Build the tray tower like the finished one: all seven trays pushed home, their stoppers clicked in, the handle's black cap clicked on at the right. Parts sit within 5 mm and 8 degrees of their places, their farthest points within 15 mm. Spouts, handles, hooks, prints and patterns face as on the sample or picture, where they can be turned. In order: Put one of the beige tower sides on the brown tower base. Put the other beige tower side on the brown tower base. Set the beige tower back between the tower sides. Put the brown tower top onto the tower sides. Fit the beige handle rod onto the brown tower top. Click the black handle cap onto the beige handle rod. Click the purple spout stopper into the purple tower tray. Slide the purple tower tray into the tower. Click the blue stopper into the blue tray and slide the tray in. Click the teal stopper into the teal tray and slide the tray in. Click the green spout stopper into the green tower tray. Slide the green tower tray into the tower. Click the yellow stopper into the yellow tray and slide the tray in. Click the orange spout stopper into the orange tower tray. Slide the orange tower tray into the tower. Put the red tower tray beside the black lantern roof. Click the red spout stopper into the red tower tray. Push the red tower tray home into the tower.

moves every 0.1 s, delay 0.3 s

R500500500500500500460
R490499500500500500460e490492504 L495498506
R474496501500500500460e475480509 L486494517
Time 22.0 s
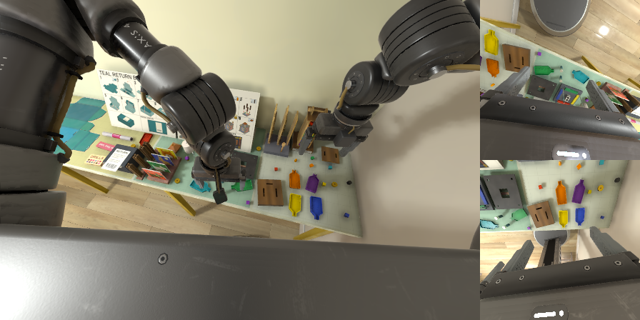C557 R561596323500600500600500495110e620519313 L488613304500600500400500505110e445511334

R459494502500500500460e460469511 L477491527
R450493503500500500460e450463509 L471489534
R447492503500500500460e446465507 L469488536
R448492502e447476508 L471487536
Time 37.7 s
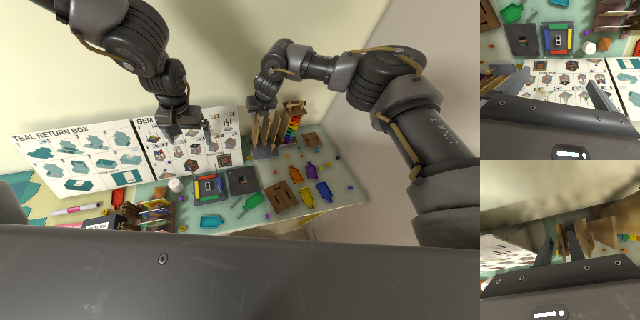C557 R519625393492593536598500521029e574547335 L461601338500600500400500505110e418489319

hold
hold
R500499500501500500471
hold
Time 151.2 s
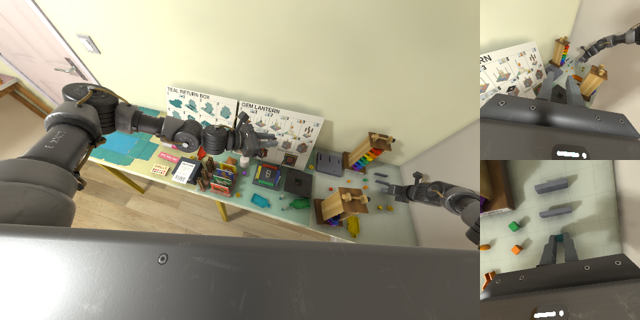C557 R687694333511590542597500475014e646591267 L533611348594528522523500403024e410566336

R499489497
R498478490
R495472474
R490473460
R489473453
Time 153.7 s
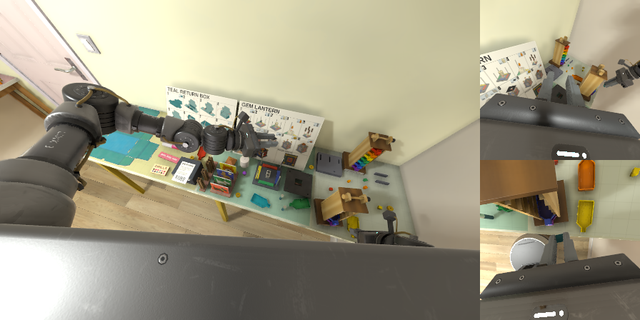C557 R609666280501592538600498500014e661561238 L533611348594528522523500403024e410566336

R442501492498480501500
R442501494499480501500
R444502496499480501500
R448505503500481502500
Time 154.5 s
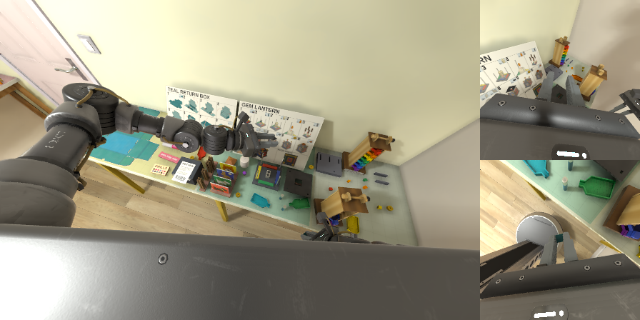C557 R561668277480593530584501554014e648596246 L533611348594528522523500403024e410566336

R478525543501483501500e478504541
R478525543502484502500e479506531
R478524544502486502500
R480523542502488502500
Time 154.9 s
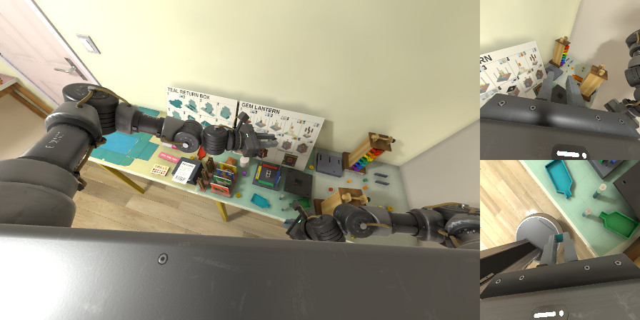C557 R547678293470592525565501576014e635603276 L533611348594528522523500403024e410567335

R483519536502491502500
R488513525502494502500
R494505511
hold
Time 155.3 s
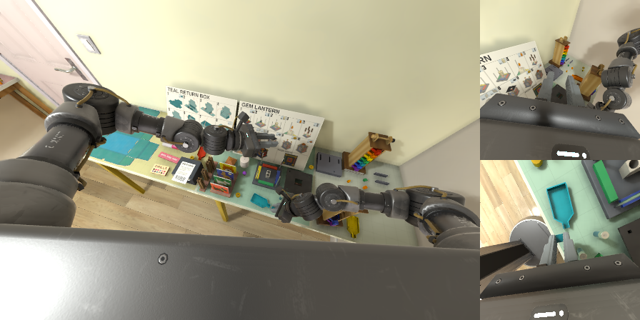C557 R539687309463591521551501586014e628605285 L533611348594528522523500403024e410567335

hold
hold
R501504500
R501508499500501499500
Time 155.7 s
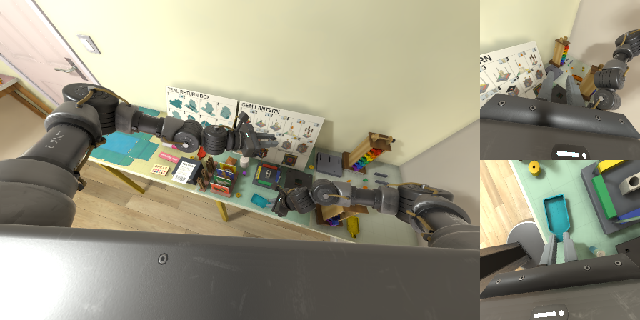C557 R536689314461590521548500588014e624606288 L533611348594528522523500403024e410567336

R501509499
R500509499
R500506499
hold
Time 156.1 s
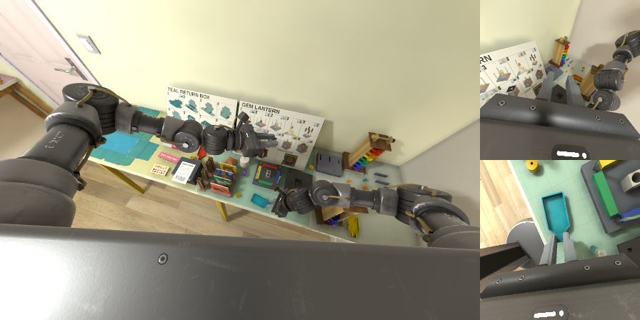C557 R537691313462590521549500587014e624607287 L533611348594528522523500403024e410567335

hold
R500493501
R500488500
R500491500
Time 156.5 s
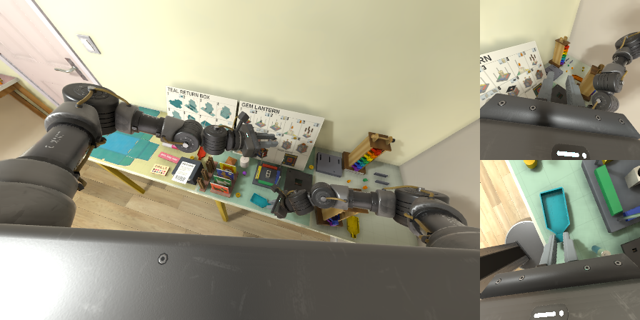C557 R537693313462590521549500587014e623608286 L533611348594528522523500403024e410567336

hold
hold
R498501500
R498504501
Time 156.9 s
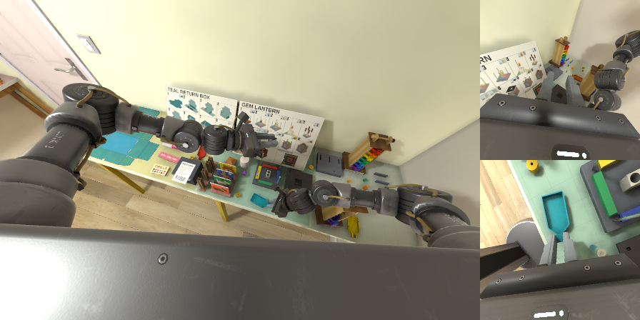C557 R537690314462590522549500587014e624607287 L533611348594528522523500403024e410567336

R498507500
R499508500
R500506500
hold
hold
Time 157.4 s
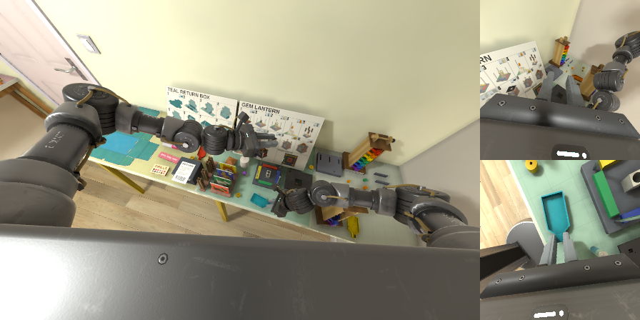C557 R536691314462590521549500587014e623608287 L533611348594528522523500403024e410567336

hold
R500502500
R500505500
R500507500
R501509499
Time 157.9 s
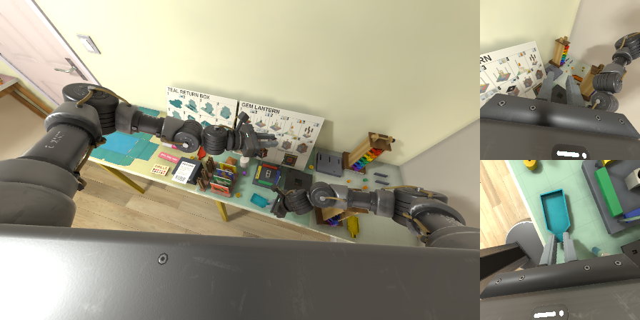C557 R536693314462590521549500587014e623609287 L533611348594528522523500403024e410567336

R501512499
R501515499e495503502
Re494503503
hold
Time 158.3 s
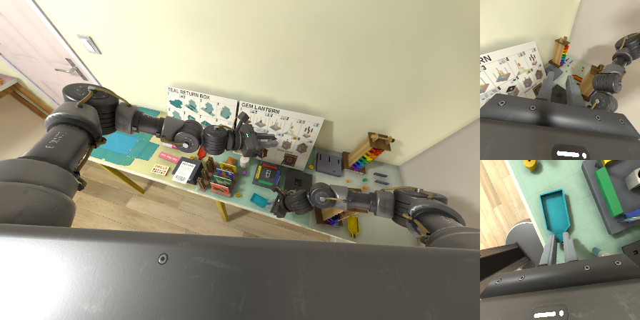C557 R536694315461590522549499587014e623609287 L533611348594528522523500403024e410567336

hold
hold
R500504499
R500494500
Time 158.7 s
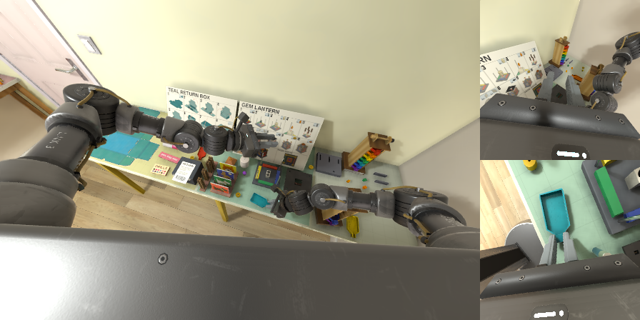C557 R536694315461589523549499587014e623609287 L533611348594528522523500403024e410567336

R500479500
R500465500
R500457499
R500455499
R500459501e503477520
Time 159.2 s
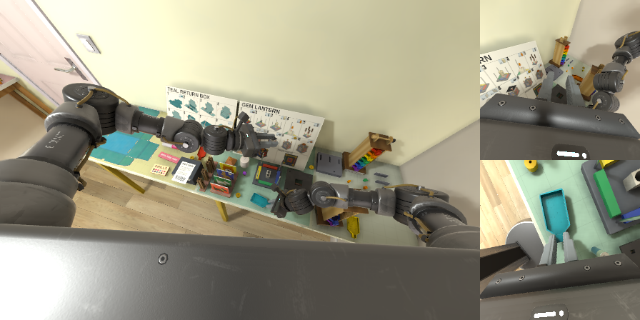C557 R536688313462590522549500587014e624605288 L533611348594528522523499403024e410566335

R500467501e501479520
R499482500e499488512
R499494500
hold
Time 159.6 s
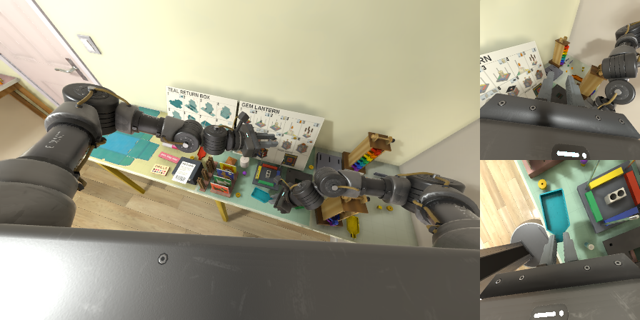C557 R536672314462590522549499587014e626599294 L533611348594528522523500403024e410567336

hold
hold
B500500498
B498500489
